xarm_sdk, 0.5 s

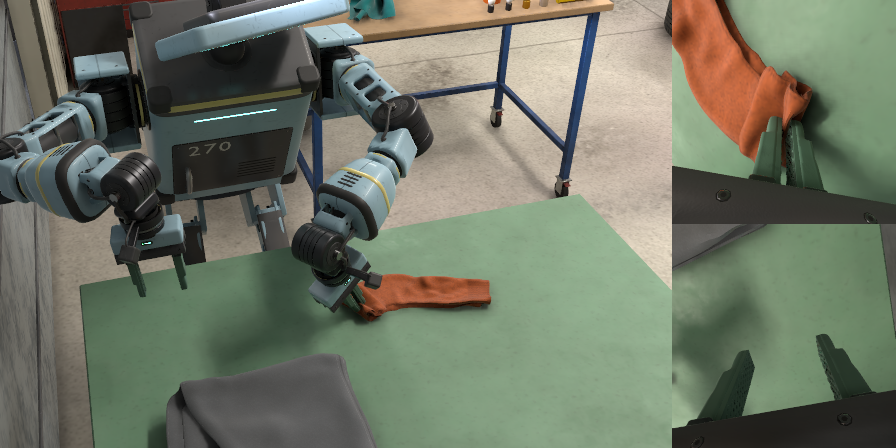R 574 -216 174, 2 11 -99, -15 -98 -11, 58. L 554 135 25, -22 41 -89, 42 -78 -46, 6. Base. Camera 1702 -267 1091, -77 24 -59, 30 95 0
right.set_servo_cartesian([573.6, -216.1, 174.0, -173.8, -0.2, -8.6])
right.set_gripper_position(451)
left.set_servo_cartesian([553.7, 134.7, 24.8, -152.3, -0.3, 28.4])
left.set_gripper_position(49)
base.move(0.0, 0.0, 0.0)

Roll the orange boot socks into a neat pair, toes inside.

right.set_servo_cartesian([573.7, -216.4, 173.7, -173.8, -0.2, -8.6])
left.set_servo_cartesian([549.0, 143.5, 37.1, -161.2, -0.4, 25.8])
left.set_gripper_position(26)
base.move(-0.1, 0.0, 0.0)
